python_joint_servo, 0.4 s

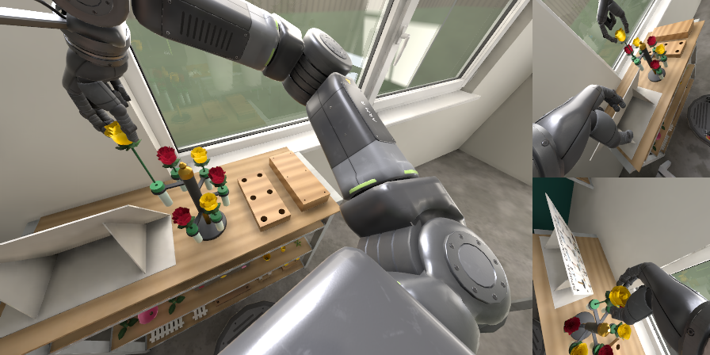R joints 110 22 -73 95 85 -87 46, 448 10 409, -2 0 -100, 87 50 -2, 40, tips 15 19 124, 23 73 125, 6 74 125, -10 41 60, -21 40 55. L joints 107 80 -62 118 116 -90 2, 313 299 402, 0 0 -100, -71 71 0, 46, tips 15 -16 124, 24 -77 125, 6 -78 125, -10 -40 66, -21 -39 59. Torso joints 377. Base. Head -35 47. Camera 57 -44 589, 56 -40 -73, -58 -82 0
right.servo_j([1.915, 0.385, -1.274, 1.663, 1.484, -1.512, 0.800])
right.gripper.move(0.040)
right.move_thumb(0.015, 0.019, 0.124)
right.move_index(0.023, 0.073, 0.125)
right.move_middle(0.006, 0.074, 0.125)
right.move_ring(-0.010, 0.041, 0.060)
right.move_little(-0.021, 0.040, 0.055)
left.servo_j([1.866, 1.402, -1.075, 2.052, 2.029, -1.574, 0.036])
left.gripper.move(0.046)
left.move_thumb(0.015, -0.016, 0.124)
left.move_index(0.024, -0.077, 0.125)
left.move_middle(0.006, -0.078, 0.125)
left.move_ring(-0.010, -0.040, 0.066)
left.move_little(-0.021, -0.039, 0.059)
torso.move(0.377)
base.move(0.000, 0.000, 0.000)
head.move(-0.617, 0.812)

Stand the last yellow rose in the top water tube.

right.servo_j([1.900, 0.389, -1.281, 1.676, 1.470, -1.501, 0.807])
right.gripper.move(0.025)
right.move_thumb(0.015, 0.023, 0.124)
right.move_index(0.023, 0.071, 0.125)
right.move_middle(0.006, 0.072, 0.124)
left.gripper.move(0.047)
left.move_middle(0.006, -0.077, 0.125)
left.move_little(-0.021, -0.040, 0.059)
